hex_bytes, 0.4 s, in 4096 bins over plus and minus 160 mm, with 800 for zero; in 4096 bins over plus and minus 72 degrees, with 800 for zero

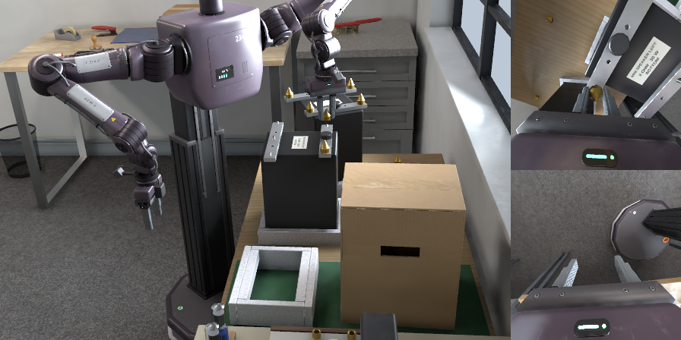R -361 940 1582, 1 100 0, 19 0 98, 70. L 170 740 1805, 0 100 0, -97 0 -23, 25. Base. Camera 1790, -3 45 89, 100 7 0

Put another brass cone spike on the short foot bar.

8008008008008008005CD8057FE83F800800800FFF800800800
